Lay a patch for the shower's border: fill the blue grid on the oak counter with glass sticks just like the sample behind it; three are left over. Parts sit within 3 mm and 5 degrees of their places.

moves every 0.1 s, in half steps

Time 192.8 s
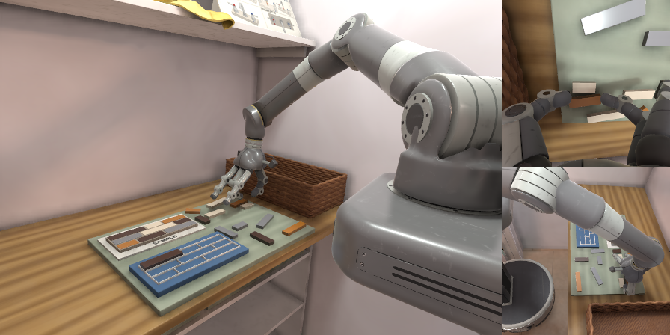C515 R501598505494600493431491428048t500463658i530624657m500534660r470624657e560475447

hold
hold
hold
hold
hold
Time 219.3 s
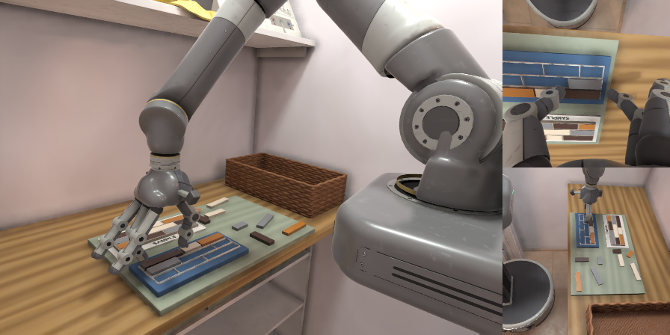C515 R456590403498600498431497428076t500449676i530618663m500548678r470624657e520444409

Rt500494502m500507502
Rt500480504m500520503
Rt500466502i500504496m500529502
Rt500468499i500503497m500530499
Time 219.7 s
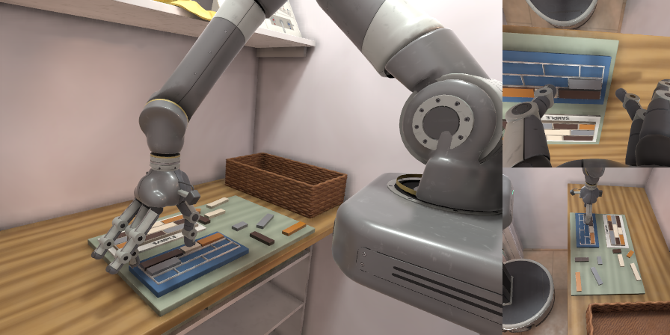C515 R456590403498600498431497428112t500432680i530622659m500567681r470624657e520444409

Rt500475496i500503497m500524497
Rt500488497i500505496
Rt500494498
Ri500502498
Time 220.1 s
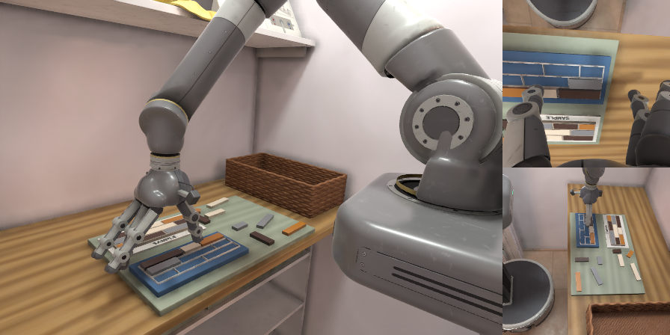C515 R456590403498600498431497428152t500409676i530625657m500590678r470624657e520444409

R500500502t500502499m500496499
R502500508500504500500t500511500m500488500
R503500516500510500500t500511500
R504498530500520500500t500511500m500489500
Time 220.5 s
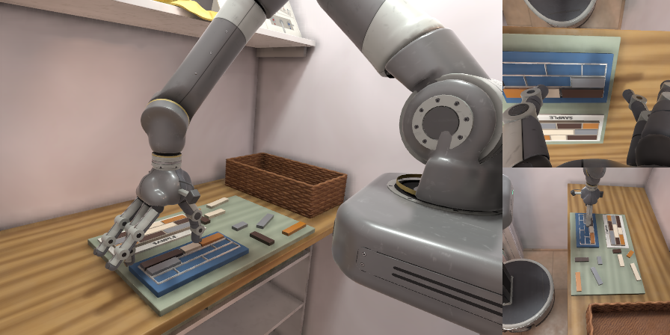C515 R456590406498600498427497432137t500419677i530625657m500579679r470624657e520444410

R507498545500528500500t500508499m500489499
R511500561498536502500t500507499m500489499
R513502573498544502500t500506500m500489500
R513500583500550500500t500506500m500488500e519508525
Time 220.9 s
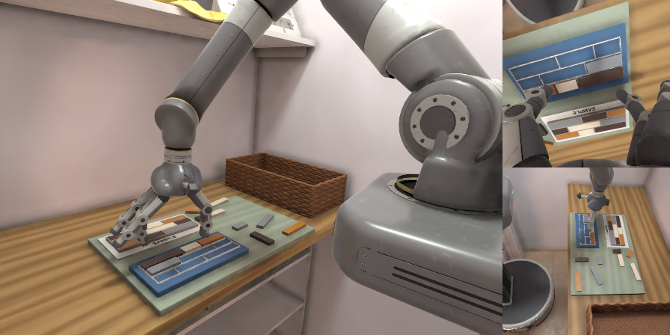C515 R458590420496600498410496457115t500427676i530625657m500565678r470624657e524445413

R513500583500552500500t500507500m500487500
R513500585500552502500t500508500m500488500
R515500585500552502500t500509500m500488500
R515500585500552502500t500509499m500488494
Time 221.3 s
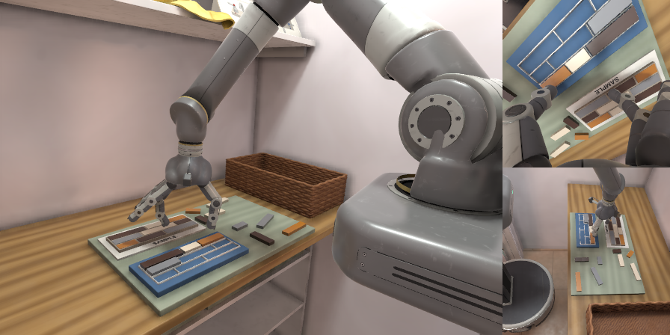C515 R461590439495600499400495496091t500435676i530625657m500550678r470624657e527447418

R513502585500552502500t500509500m500488490
R513508585500552502500t500510500m500488484
R513516583502552500500t500510500m500496492
R512524577502550500500t500510500m500496493
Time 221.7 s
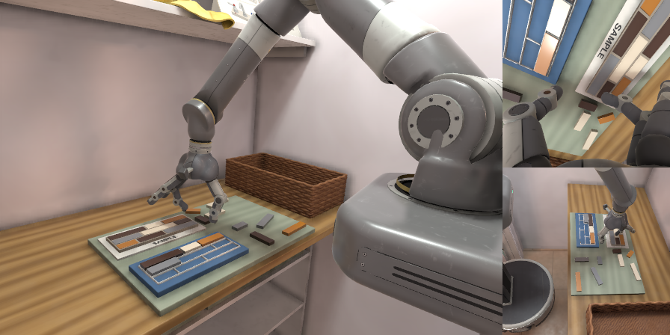C515 R464592456495600501405495532068t500445676i530625657m500536664r470624657e527451422

R511528571502548502500t500511493
R511524561502542502500t500512488m500498497
R508516551502532502500t500512484
R505508536502522502500t500508493m500498499r500500501
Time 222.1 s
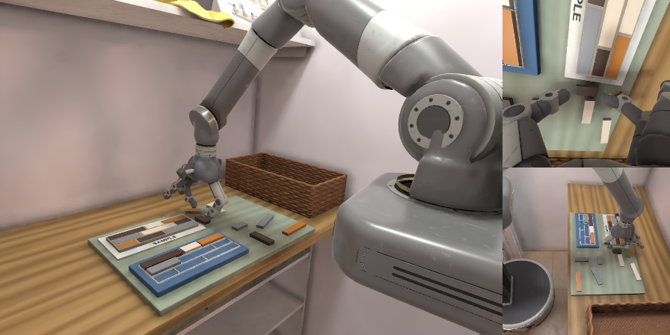C515 R467597471495600504422494562049t500461663i530625657m500534660r470625657e525457426

R504502522500512500500t500502503i500496504m500495498r500496504
R502500510500506500500t500498502i500500499m500501500r500499500
Rt500500494i500501499
Rt500501494m500503501r500503497
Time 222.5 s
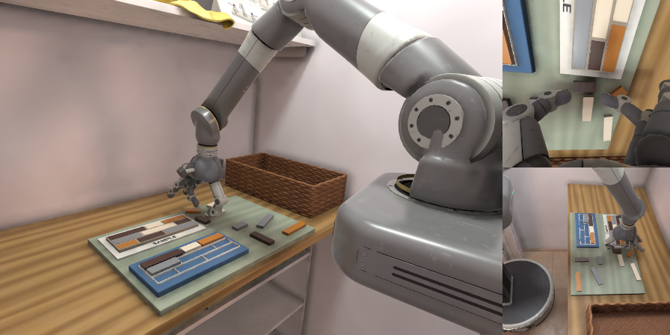C515 R467597473495600504425494565048t500463661i530624657m500534660r470620661e525458427

Rt500501495
hold
hold
Rr500505496
hold
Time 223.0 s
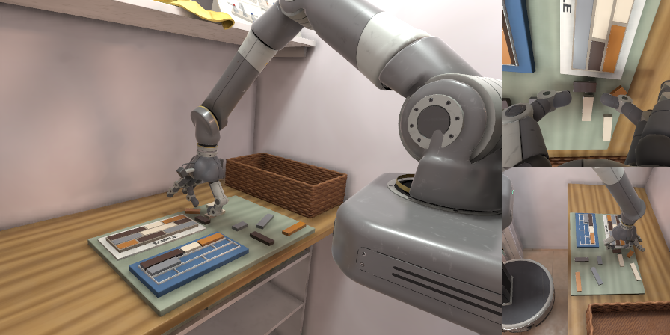C515 R467597473495600504424493565048t500463658i530625657m500534660r470623658e525458426

Rr500503497
hold
hold
R500514498
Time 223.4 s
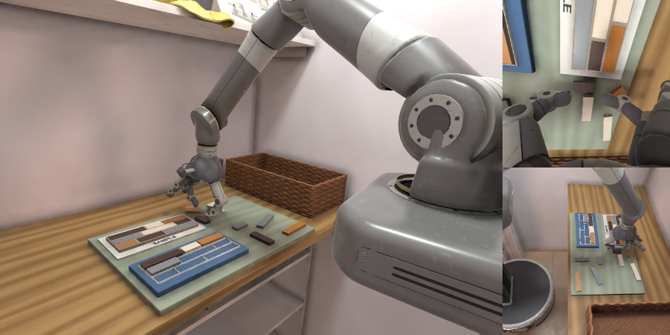C515 R467597473495600504424493565048t500463658i530625657m500534660r470625657e525458426

R500526498
R500530498
R500528500
R502520500
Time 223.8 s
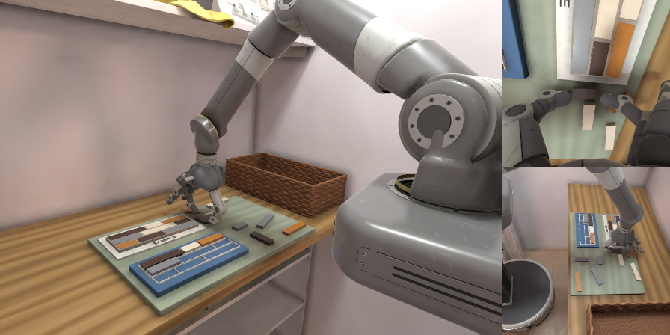C515 R467604472495600504424494565048t500463658i530625657m500534660r470625657e523462428

R502512500t500504500m500496500
R502506500m500495500
R500502500m500495500
Rt500506500m500495500
R500500500t500506500m500499500
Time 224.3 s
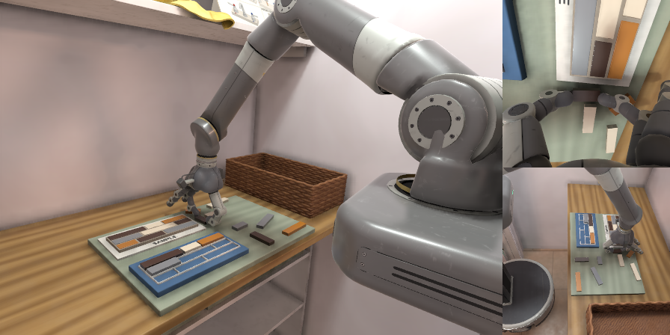C515 R467605472495600504424494565040t500467658i530625657m500530660r470625657e523463428

Rt500504499i500498502m500494498r500498502
Ri500495505r500495505
Ri500494505m500492497r500493506
R500494500i500496503
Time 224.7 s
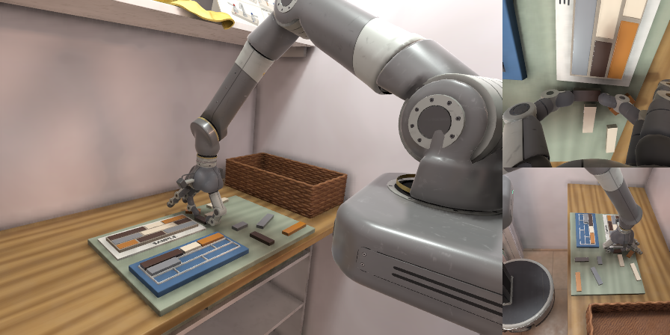C515 R467605472495600504424493565039t500468658i530621661m500531661r470621660e523463428

R500484500500502502500t500504498i500498502m500491496
R503470495500512502500t500505498i500501499m500490496r500496503
R506464489500526500500t500506498i500502499r500495504
R511464473500544500500i500501499m500489496r500494504
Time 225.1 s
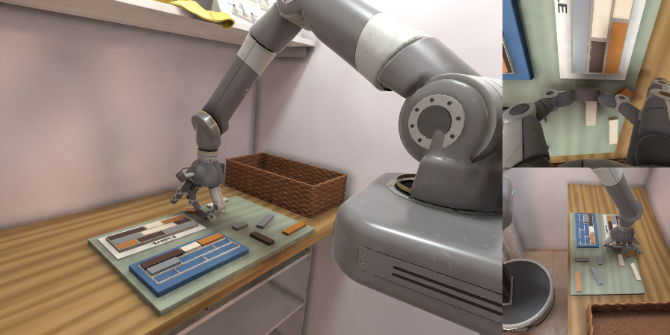C515 R467600472494600505429493570039t500468658i530615665m500530660r470617664e524458425

R517470456500556500500
R525478444502564500500t500508497i500499501m500487495r500496502
R528486439500568500500i500496503r500495503e483460446
R528494437500568498500t500509496m500486494r500495503e481468449
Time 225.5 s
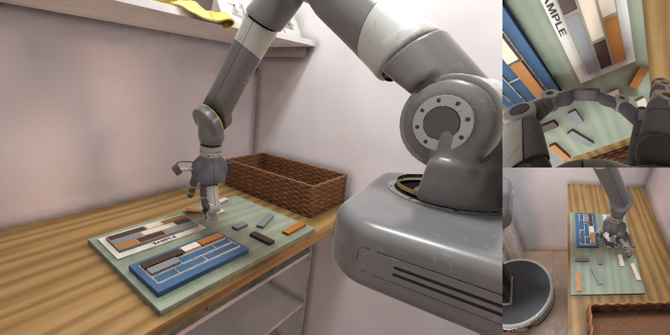C515 R472595461497600508466492594039t500467659i530616664m500530660r470610668e520448414

R528500439500568498500
R528504437500570500500t500510496i500498502m500484494r500496502
R526506438500570500500i500497502m500483493r500496502
R526508439500566498500t500511495i500498501r500496502
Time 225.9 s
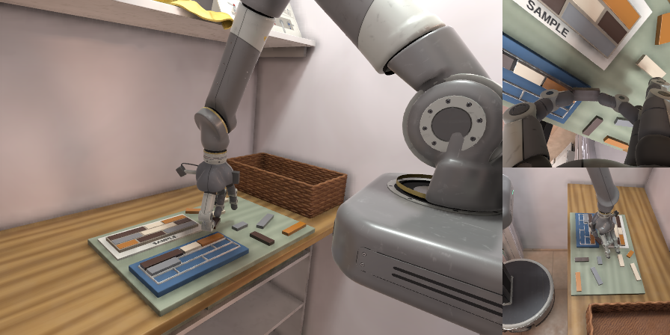C515 R479595446501600508526492596039t500467659i530611668m500530661r470604671e515443402

R527508443500562498500t500512495m500482492r500496502
R523506452500554498500
R517504462500544498500t500513494i500504497m500481491r500496502
R511504473500528500500
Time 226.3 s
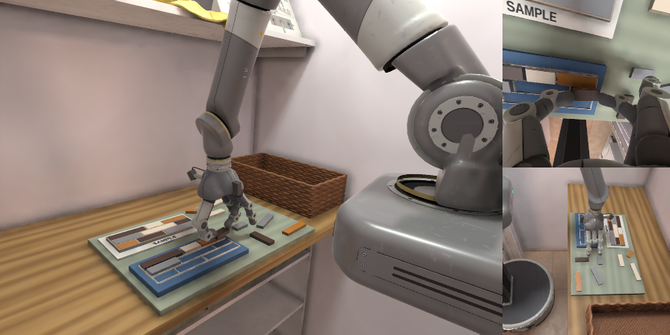C515 R484596435505600506563492577039t500467659i530605672m500530661r470600673e511441393

R507502484500516500500t500514494i500504497m500479490r500496502
R505500493
Ri500504497r500497502
hold
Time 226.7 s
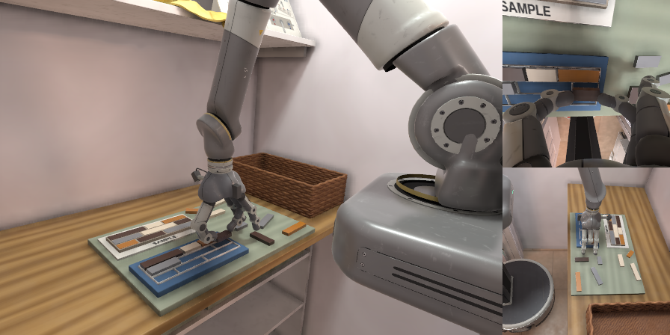C515 R485597433506600506569492572039t500468659i530603673m500530661r470597675e510441392

R500500500500500500500
hold
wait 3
R498506502
R498512502
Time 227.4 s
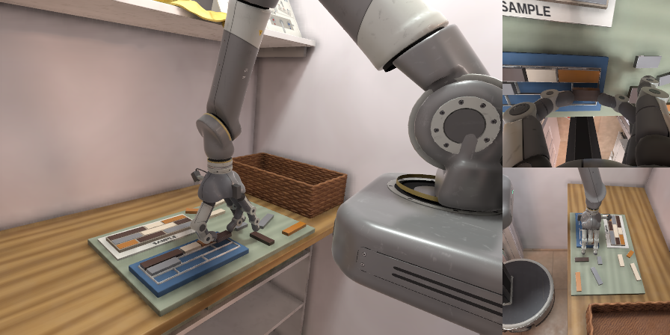C515 R485597433506600506569492572039t500468659i530602674m500530661r470596676e510441392

R500516502
R500514500t500510495i500505497m500484493r500499500
R500510500t500504498i500502499m500494498
R500506500t500499500i500499500m500501500r500501500
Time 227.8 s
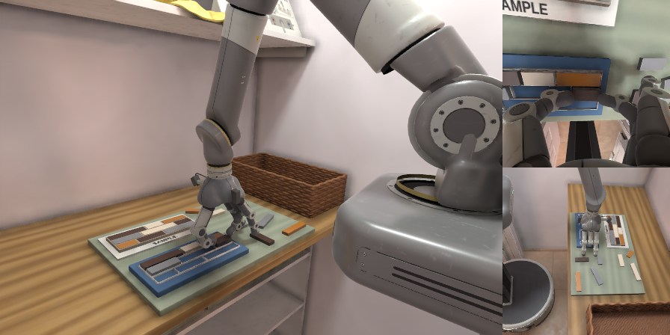C515 R485600433506600506569492572039t500468659i530604673m500530661r470595676e508443393

Rt500498500i500499501m500502500r500501500
Rt500496500m500504500
Rt500496500i500504498r500506497
Ri500513491r500517490
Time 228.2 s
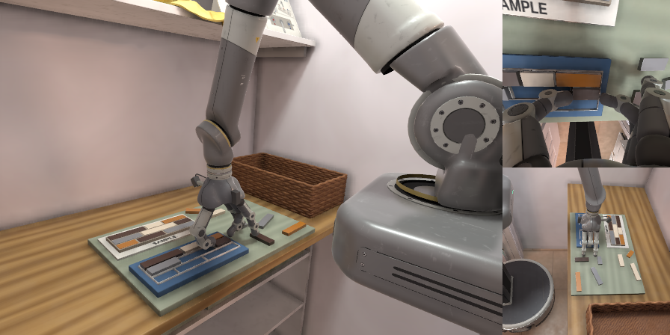C515 R485600433506600506569492572045t500465659i530604673m500533661r470597675e508443393

Rt500499499i500510493r500519489
Ri500514490m500500499r500518488
Ri500509493r500513490
R500492500r500509493
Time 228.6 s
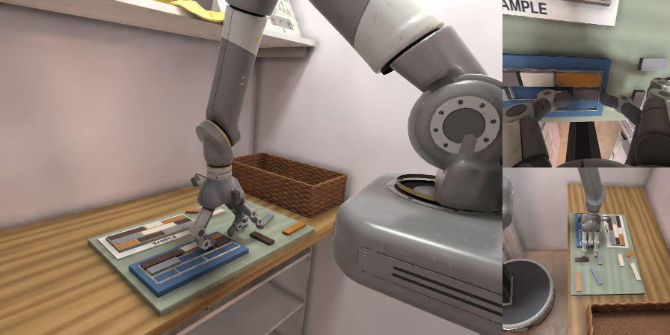C515 R485600433506600506569492572046t500464658i530616664m500533660r470619662e508443393

R500482502t500503500i500509492m500496500r500506495
R495476513500494500500t500509500m500495500
R485474528500486498500t500509500m500495500
R474480550500478498500t500506500m500495500
